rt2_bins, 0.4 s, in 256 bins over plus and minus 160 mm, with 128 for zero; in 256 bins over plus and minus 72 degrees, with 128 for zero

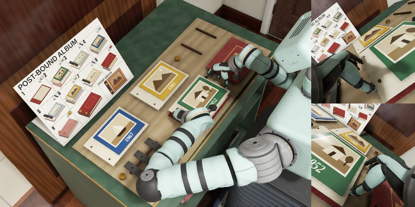R 408 -113 46, 1 24 -97, 100 0 1, 54, tips 13 -5 104, 13 86 105, 6 36 62. L 409 112 45, 1 -23 -97, -100 0 -1, 49, tips 13 4 103, 13 -77 107, 5 -37 62. Base. Camera -5 711 1226, 38 -42 -82, -80 -60 -6

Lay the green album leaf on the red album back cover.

0 128 131 127 128 128 128 90 126 128 128 128 128 128 128 128 128 128 130 127 128 128 128 107 127 127 127 128 128 128 128 128 128 128 128 128
